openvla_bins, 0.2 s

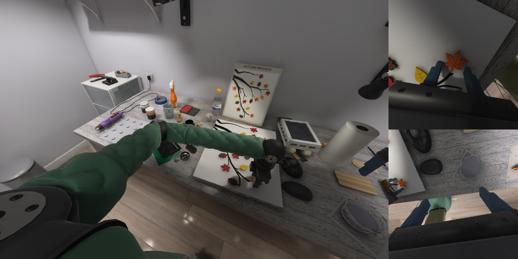R 558 136 383, 1 76 66, 93 23 -28, 110. L 284 235 635, 0 75 66, -25 64 -73, 48. Base. Head 21 41. Camera 1398, -1 -75 -66

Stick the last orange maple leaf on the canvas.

128 128 128 128 128 128 255 126 110 114 128 128 127 112 128 128 128 128 128
